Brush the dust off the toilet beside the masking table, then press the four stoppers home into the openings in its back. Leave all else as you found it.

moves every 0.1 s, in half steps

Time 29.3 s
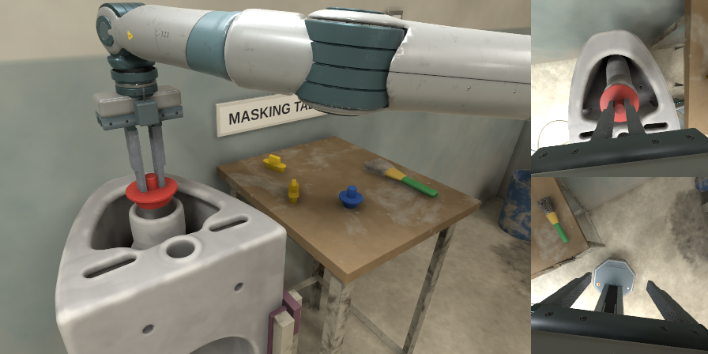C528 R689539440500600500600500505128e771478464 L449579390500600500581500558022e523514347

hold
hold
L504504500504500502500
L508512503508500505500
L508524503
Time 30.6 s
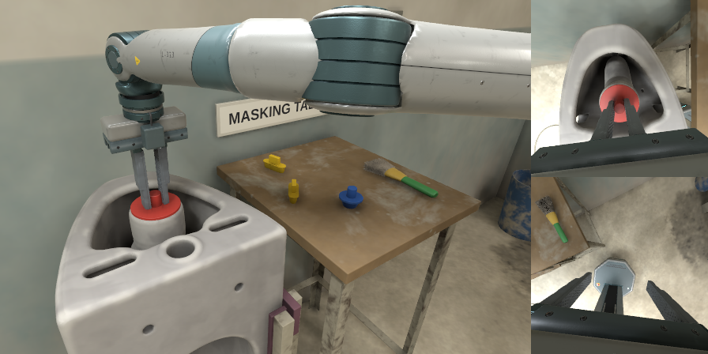C528 R690539440500600500600500505128e770477465 L449588391498600503581500558022e523514345

hold
hold
hold
hold
L504516498
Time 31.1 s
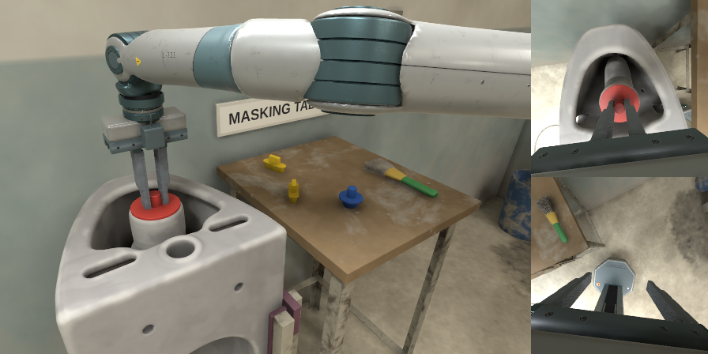C528 R690539440500600500600500505128e770478465 L449588391497600503581500558022e523515346

L504498498
L504494498
hold
hold
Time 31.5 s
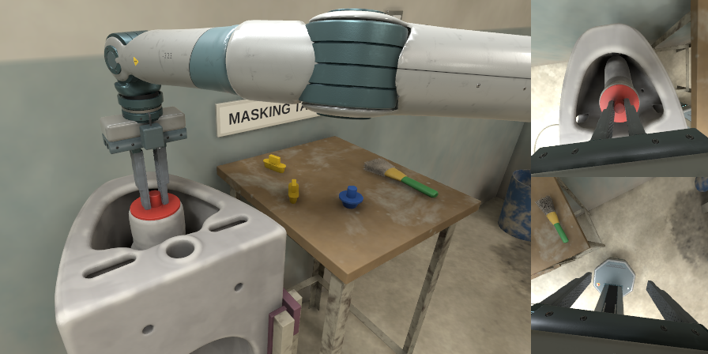C528 R689539440500600500600500505128e770478465 L449588391498600503581500558022e524514344

hold
hold
hold
L504494496502500500524
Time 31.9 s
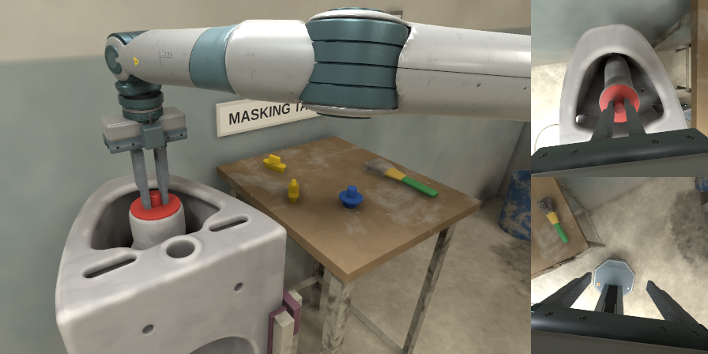C528 R689539440500600500600500505128e771478464 L449588391498600503581500558024e524514344

hold
hold
hold
L502494500
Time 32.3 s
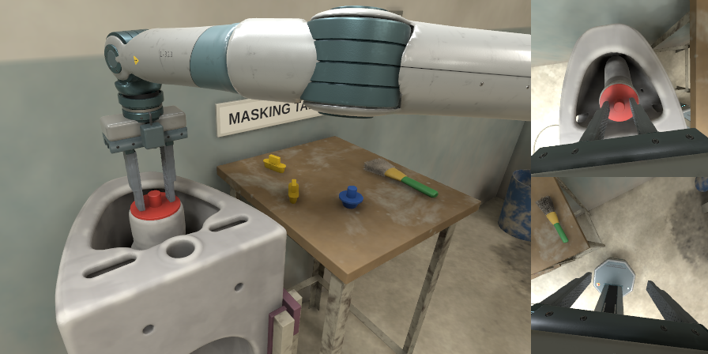C528 R689539440500600500600500505128e771478464 L450588391498600503581500558046e524514344

L504472502500502500500
L509448509500504500500
L524434532500514500500
L542434559500524500503
